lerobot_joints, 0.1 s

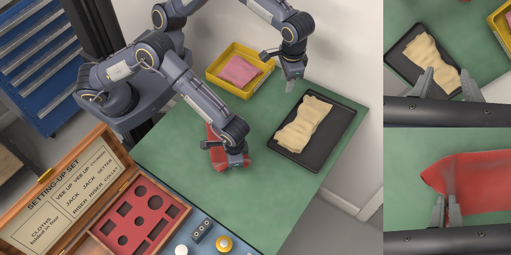R joints -32 62 -41 70 22 65 131, 571 -101 50, -8 6 -99, -71 70 10, 5. L joints -11 46 3 52 -22 87 -119, 602 159 220, 0 0 -100, -71 70 0, 43. Torso joints 525. Camera 889 -548 1091, -41 38 -83, 78 62 -10
{"right_j1.pos": -31.7, "right_j2.pos": 62.1, "right_j3.pos": -41.4, "right_j4.pos": 69.5, "right_j5.pos": 22.3, "right_j6.pos": 64.7, "right_j7.pos": 131.3, "right_grip.pos": 4, "left_j1.pos": -10.6, "left_j2.pos": 45.9, "left_j3.pos": 3.4, "left_j4.pos": 52.3, "left_j5.pos": -21.9, "left_j6.pos": 86.9, "left_j7.pos": -119.5, "left_grip.pos": 39, "t1.pos": 524.8}

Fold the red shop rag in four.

{"right_j1.pos": -35.4, "right_j2.pos": 60.4, "right_j3.pos": -42.9, "right_j4.pos": 73.0, "right_j5.pos": 21.2, "right_j6.pos": 62.1, "right_j7.pos": 132.9, "right_grip.pos": 0, "left_j1.pos": -10.6, "left_j2.pos": 45.8, "left_j3.pos": 3.4, "left_j4.pos": 52.4, "left_j5.pos": -22.0, "left_j6.pos": 86.8, "left_j7.pos": -119.5, "left_grip.pos": 39, "t1.pos": 524.8}
